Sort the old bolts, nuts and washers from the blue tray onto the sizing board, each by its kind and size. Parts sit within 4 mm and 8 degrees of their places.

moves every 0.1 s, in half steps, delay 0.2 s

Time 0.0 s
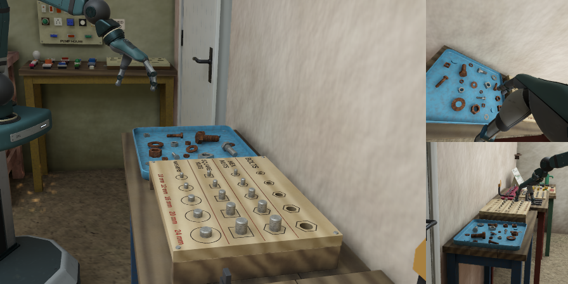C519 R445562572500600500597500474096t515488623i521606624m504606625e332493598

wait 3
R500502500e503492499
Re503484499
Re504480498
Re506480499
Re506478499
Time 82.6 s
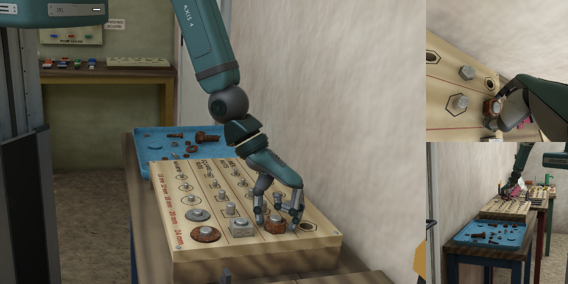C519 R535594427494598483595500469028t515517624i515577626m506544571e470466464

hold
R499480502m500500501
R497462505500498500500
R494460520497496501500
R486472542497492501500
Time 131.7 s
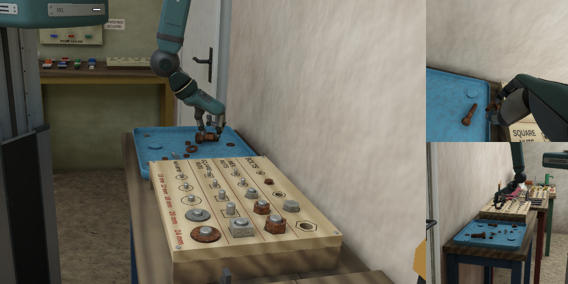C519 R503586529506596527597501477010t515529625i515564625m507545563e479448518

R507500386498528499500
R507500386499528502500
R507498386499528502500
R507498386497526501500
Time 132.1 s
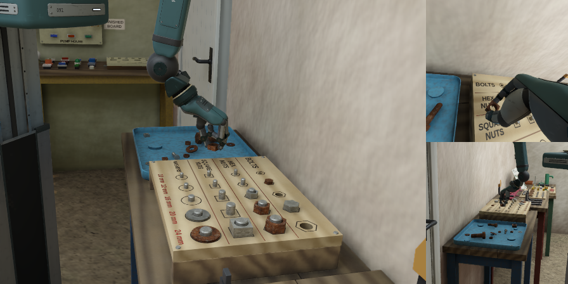C519 R506586505511596525590501457010t515529625i515564625m507545563e479448501

R507500386497526501500
R506500388499524502500
R505500390499524502500
R505500397498520499500
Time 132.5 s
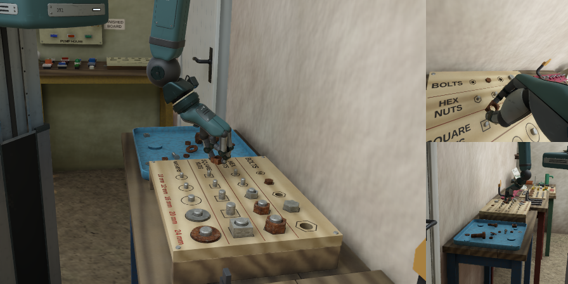C519 R508586482515596522580501440010t515529625i515564625m507545563e476447484

R503502413498518499500
R503512439500512500500
R500518464499506502500t501507498i501493498
R498514484t500505499i500496499m500499501
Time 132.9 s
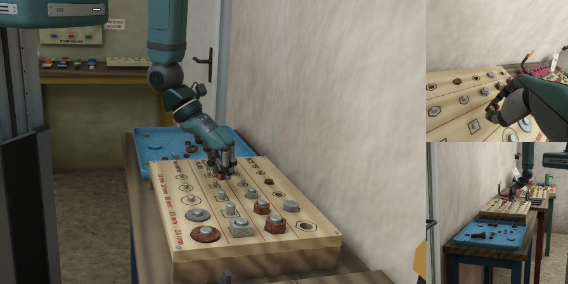C519 R510586461518596520570501428010t515529625i515564625m507545563e471448472

Rt500504499m500499502
Rm500499503
R498500499t501504499m500500503
hold
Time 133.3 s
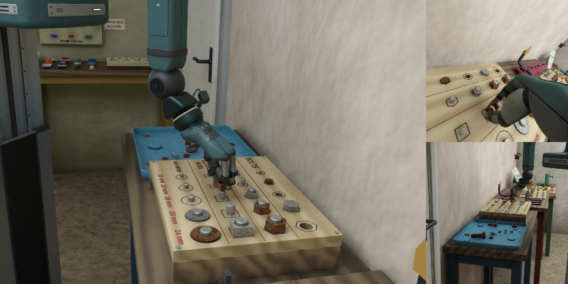C519 R510589457518597519568502427010t515529625i515564625m507544564e471450470

R501508498
R501516498
R500524500
R500524500501502498500
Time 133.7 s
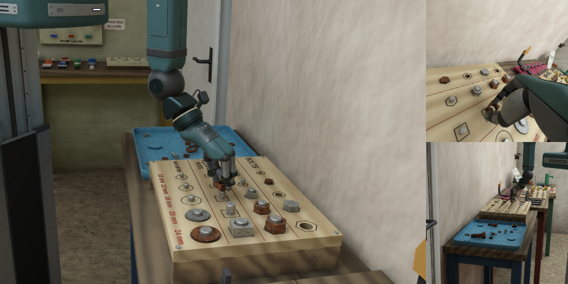C519 R510589456518597519568502427011t516528625i515564625m507544567e471451469

R500518500503506495500
R498512499506512492500
R497506498508518488500
R494504498511522483500
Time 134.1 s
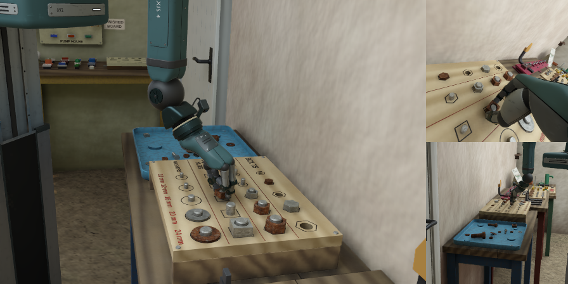C519 R510594456520596519566502425011t516528625i515564625m507544567e472456469

R494502498513526480500
R496502499513526477500
R496502499513524477500
R494504501512524475500
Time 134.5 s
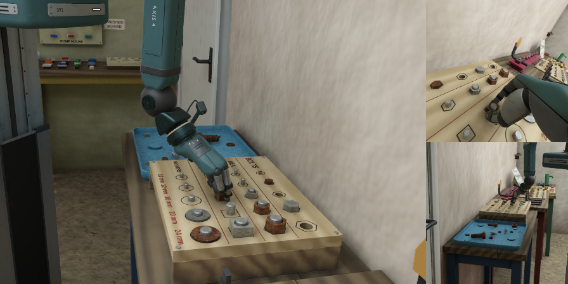C519 R510595456534591523554501416011t516528625i515564625m507544567e472460468

R494504501511522473500
R494504501510518475500
R496504499508514481500
R497504498506510487500
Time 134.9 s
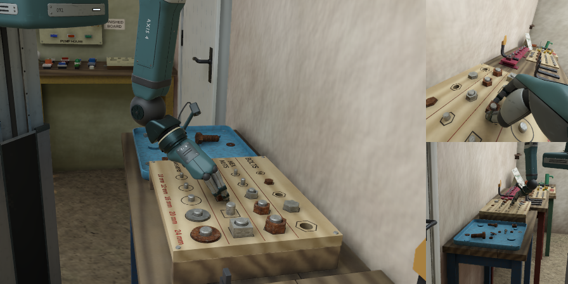C519 R509595456553581523539501408011t516528625i515564625m507544567e472466467

hold
hold
Rt500503499i501497499m500500501
Rt500501500i500499500
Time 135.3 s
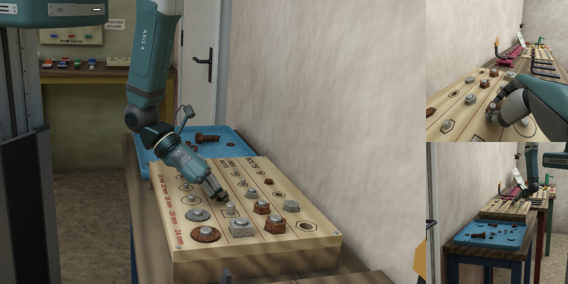C519 R509595456563574523532502405010t516528625i515564625m507544567e472470467

Rt500499500i500501500m500500499
Rt500497500i500503500m500500499
Rt500495500i500506500
Rt500494500i500508500m500499503
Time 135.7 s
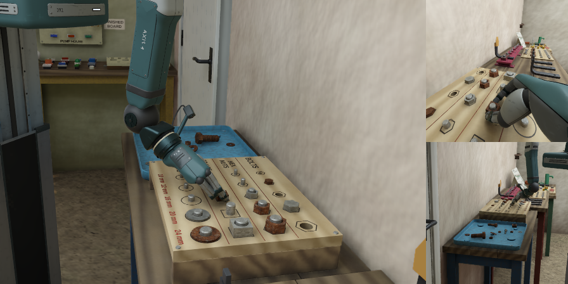C519 R509595456563574523532502405012t516527625i515564625m507544567e472470467

Rt500497500i500507500m500499505
Ri500505500m499500506
hold
Ri499502500m500500503
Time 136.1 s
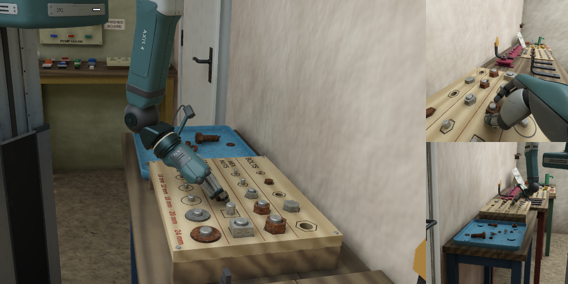C519 R509595456563574523532502405020t515522625i515571625m507543569e472470467

Ri499501500
Ri499500500m500500501
hold
R500498500t500497500i500502500
R499482502
R498466506497498501500i500501500
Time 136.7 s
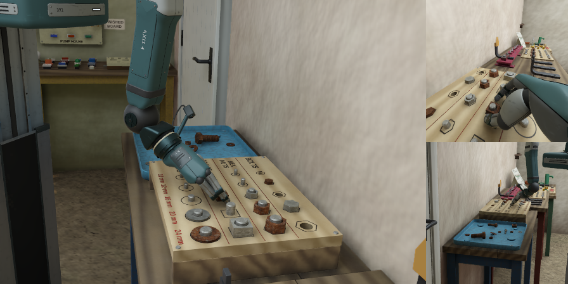C519 R509595456563574523532502405021t515522625i515574625m506543574e472470467

R493466517495492504500i500499500
R489476531492486509500
R483486546487478513500
R479490556484474516500
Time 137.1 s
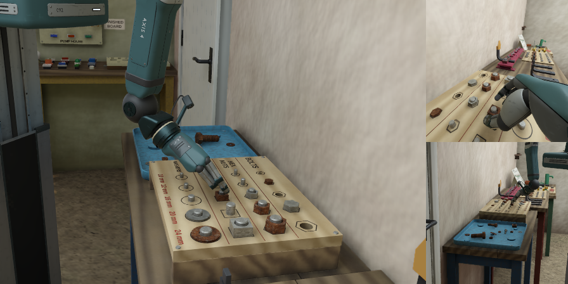C519 R508590459560576523536500407024t515520625i515575625m506543574e472465467

R476492561484470516500
R476494564483468515500
R476496564483468515500
R477496562484468513500
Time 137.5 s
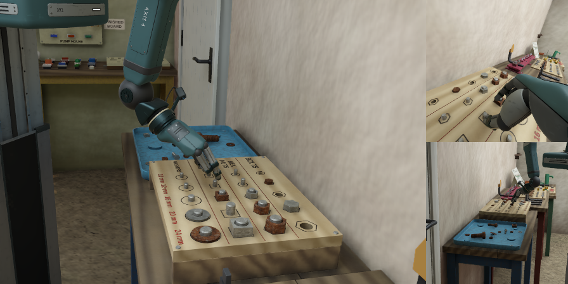C519 R502588470547585524554494416024t515519625i515575625m506543574e474460472

R477496562484468513500
R477496562484466513500
R479496560484466513500
R480498559485466512500
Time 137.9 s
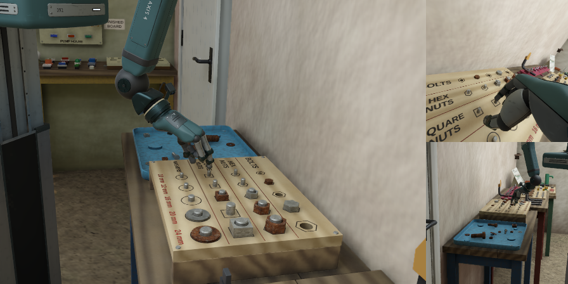C519 R496587483532592522573491432024t515519625i515575625m506543574e477457480

R480500559484466509500
R478502558484466509500
R478504558484466509500
R479506556484466509500
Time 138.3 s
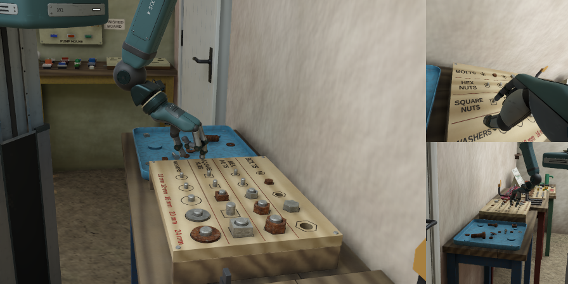C519 R491587494520597516588490454024t515519625i515575625m506543574e479456489

R479510556484466509500
R479512556486464507500
R479516556486464507500
R479520553486464507500
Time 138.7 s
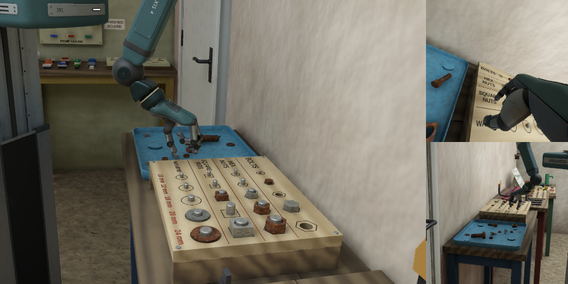C519 R486589505511599508597491479024t515519625i515575625m506543574e481456499

R480524551487464505500
R480526551487464505500
R478526550488464504500
R478528550488466504500
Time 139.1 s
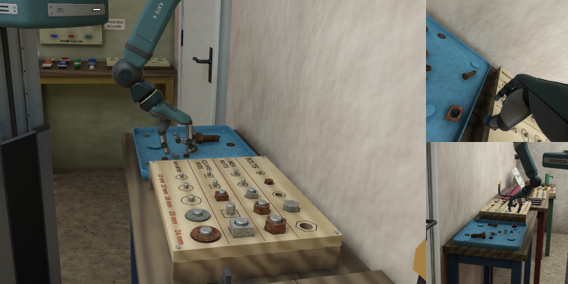C519 R481593516505600499600495506024t515519625i515575625m506543574e482459511

R481532545489468502500
R484536538489472502500
R488540525493482503500
R493540514497490501500
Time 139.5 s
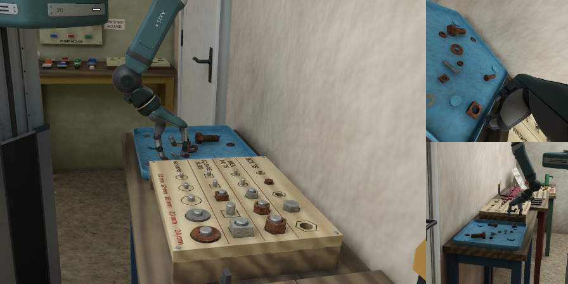C519 R477600525505599491595499531024t515519625i515575625m506543574e481465522

R496526507
hold
R502500501
hold
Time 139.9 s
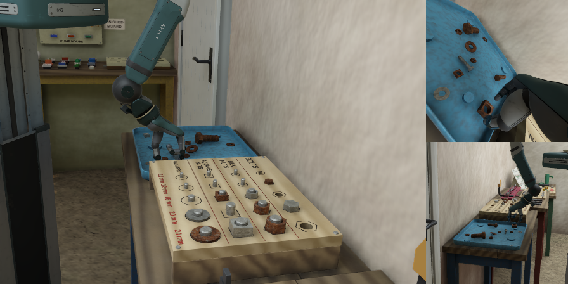C519 R475607528505599489593500537024t515519625i515575625m506543574e481472527

R500502500
R502514501
R502526501
R500528500
R500522500
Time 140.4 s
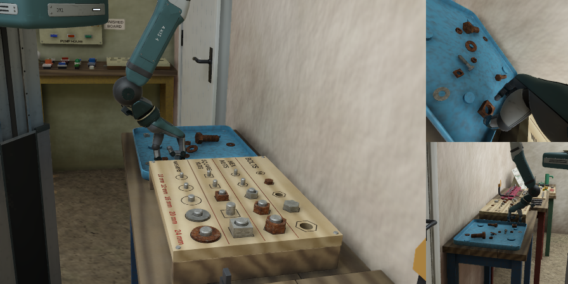C519 R476609528505599489593500537024t515519625i515575625m506543574e481473527

R500514500
hold
hold
hold
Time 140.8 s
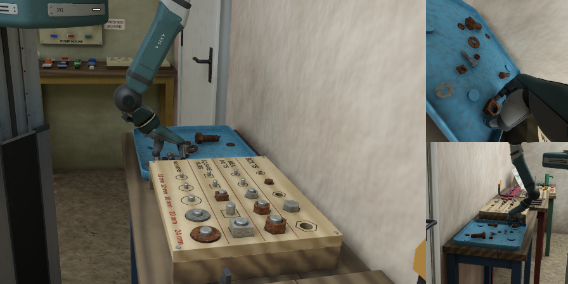C519 R476613528505599489593500537024t515519625i515575625m506543574e480478527

Rt500506500i500496500
hold
Ri500495500
Rt500505500i500496500
Rt500505500i500496500
Rt500505500i500495500
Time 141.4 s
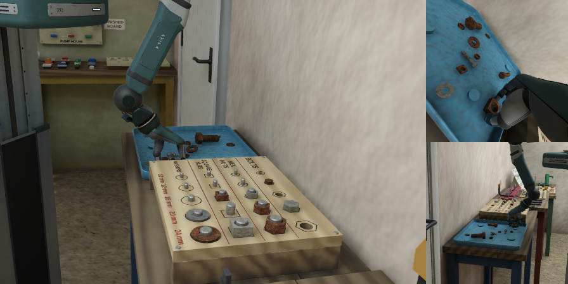C519 R476613528505599489593500537017t515524625i515571625m506543574e480478527

Rt500502499i500498499
Rt500505498i500495498m500500499
Rt500509497i501491498m500500497
hold
R498494499m500500497
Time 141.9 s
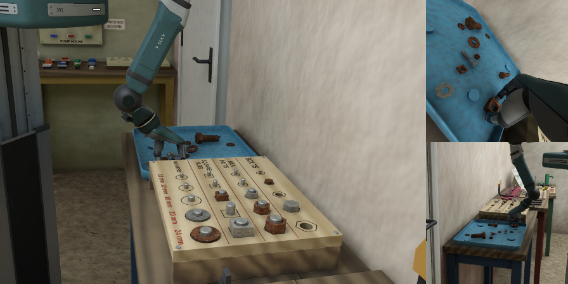C519 R476613528505599489593500537014t515527624i515569625m506544574e480478527

R498486499m500500497
R500478500m500500497
R502470501m500500497
R500468500
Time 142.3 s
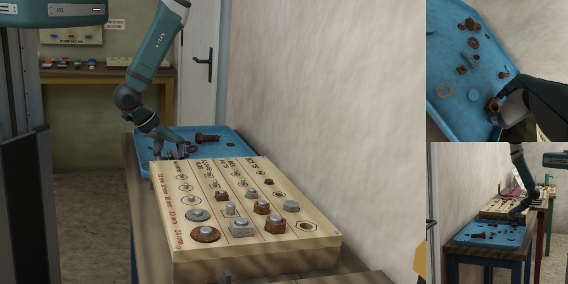C519 R476612528505599489593500537013t515528624i515568625m506544570e480477527

R500468500t501508498m500500497
R500476500
R500488500m500500497
hold
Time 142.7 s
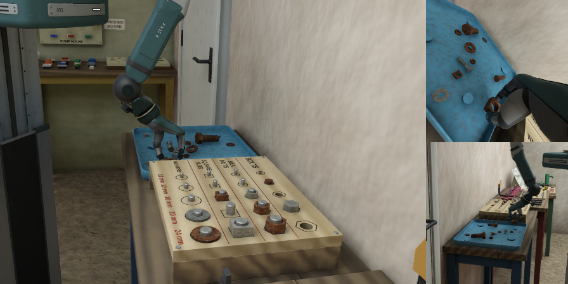C519 R476605528505599489593500537013t515528624i515568625m506544567e481471527

hold
R504484491500504500500m500501498
R509468480500508500500
R515450464500514500500
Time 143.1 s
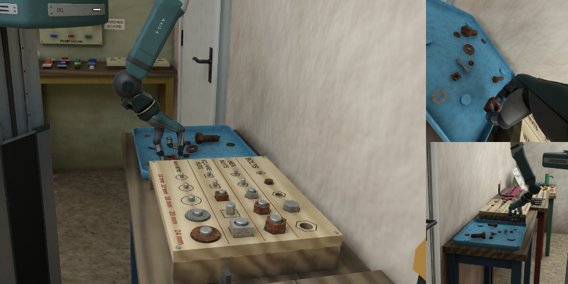C519 R476604528505599489593500537013t515528624i515568625m506544564e481469527

R522440450500518500500
R528438434500522500500
R531442422500526500500
R535454413500528500500
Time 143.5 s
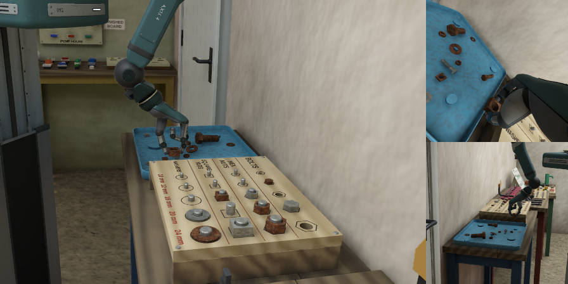C519 R479594521504599489596500528013t515528624i515568625m506545562e481459519

R539466406500530500500
R540480402500530500500
R539490399499528502500
R539496399499526502500
